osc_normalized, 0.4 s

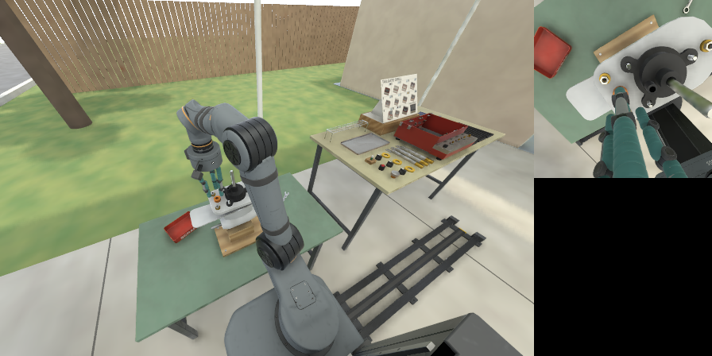R 538 93 360, 1 0 -100, 22 -98 0, 38. Base. Camera 15 131 863, 66 -34 -67, -45 -89 0

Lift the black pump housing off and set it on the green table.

[-0.136, -0.137, 0.066, -0.003, 0.001, 0.456, 0.19, 0.000, 0.000, 0.000]
